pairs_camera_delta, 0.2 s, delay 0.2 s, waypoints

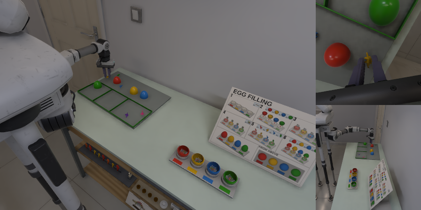R -355 -209 1319, -5 76 65, -100 -5 -2, 17. Base. Camera 761, 5 -76 -65

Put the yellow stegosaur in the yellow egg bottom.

position x=+52 y=+3 z=-77 rotation rx=+0.0 ry=-3.8 rz=-3.8 grip=-6 | base forward=+0 left=+0 turn_left=+0.0
